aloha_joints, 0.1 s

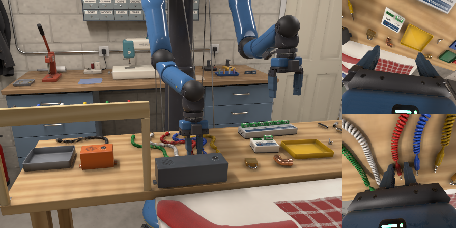R joints -1 18 69 -2 -77 10, 578 -211 19, 17 -3 -98, 15 99 0, 26. L joints -12 32 84 -2 -108 11, 628 109 226, 14 0 -99, 0 100 0, 94. Torso joints 845. Base. Camera 1419 -595 498, -89 31 -34, 33 94 0
[-0.204, 0.564, 1.459, -0.032, -1.885, 0.192, 1.00, -0.025, 0.307, 1.206, -0.034, -1.341, 0.181, 0.28, 0.845, 0.000, 0.000, 0.000]

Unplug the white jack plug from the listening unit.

[-0.204, 0.563, 1.462, -0.032, -1.886, 0.192, 1.00, -0.023, 0.277, 1.323, -0.035, -1.396, 0.177, 0.28, 0.845, 0.000, 0.000, 0.000]
